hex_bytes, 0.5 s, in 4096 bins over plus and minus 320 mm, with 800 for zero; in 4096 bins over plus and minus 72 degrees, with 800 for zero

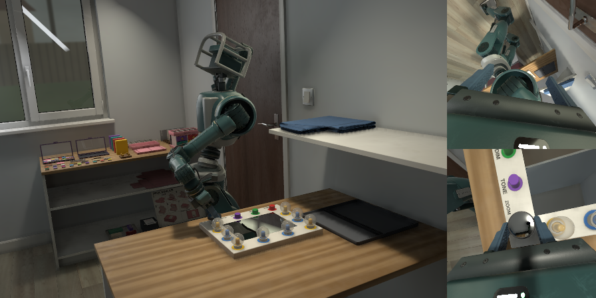R -71 561 1419, 44 87 21, 43 0 -90, 51. L 2 200 2284, 22 81 -54, 89 -40 -23, 110. Base. Camera 618, -1 21 98, 100 6 0

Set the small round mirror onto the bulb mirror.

7EA7FE825800800800A3A800800800800800800000800800800
